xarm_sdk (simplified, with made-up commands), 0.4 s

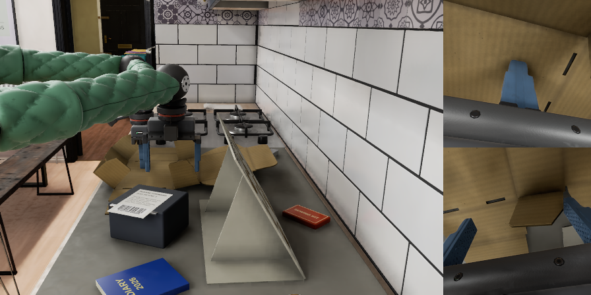R 758 -183 72, 0 0 -100, 100 0 0, 110. L 664 -18 24, 1 -1 -100, -1 100 -1, 0. Base. Camera 826 -1185 414, 5 96 -28, 100 -5 1
right.set_servo_cartesian([757.6, -182.9, 72.5, -179.8, 0.1, 90.1])
right.set_gripper_position(850)
left.set_servo_cartesian([664.4, -18.1, 23.8, -179.5, 0.5, -179.4])
left.set_gripper_position(0)
base.move(0.0, 0.0, 0.0)

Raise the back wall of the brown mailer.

right.set_servo_cartesian([707.5, -183.7, 103.0, -171.6, 0.3, 90.2])
right.set_gripper_position(849)
left.set_servo_cartesian([662.0, -17.2, 14.4, -179.7, 0.2, -179.4])
left.set_gripper_position(2)
